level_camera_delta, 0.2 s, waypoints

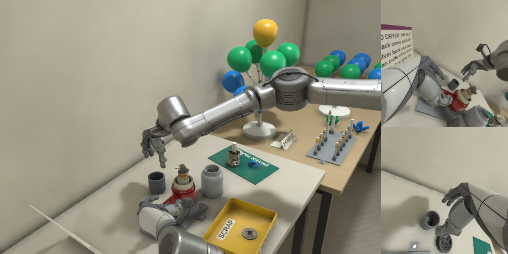R -141 605 940, -1 100 -1, -57 0 82, 68, tips 12 9 134, 26 92 135, 7 93 136, -11 44 71. L -87 584 702, 27 33 90, 96 0 -28, 30, tips 13 -19 134, 16 -82 135, 7 -47 81, -11 -43 72. Base. Camera 735, -2 46 89, 100 4 0

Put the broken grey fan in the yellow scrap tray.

R504476496501520499501t500500500i500500500m500499500r500500500 L500500500500500500501t500500500i500500500m500500500r500500500 B500500500
